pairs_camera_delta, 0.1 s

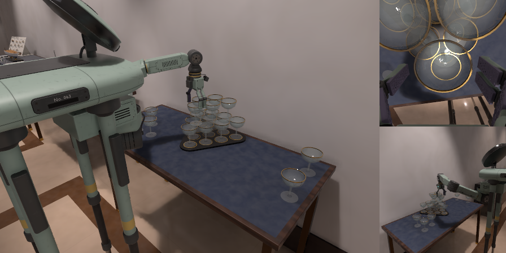R 31 -121 1325, 3 90 44, 58 34 -74, 106. Base. Camera 714, -3 -90 -44

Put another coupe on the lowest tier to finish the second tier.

position x=-9 y=-37 z=-11 rotation rx=+0.1 ry=-1.1 rz=-1.1
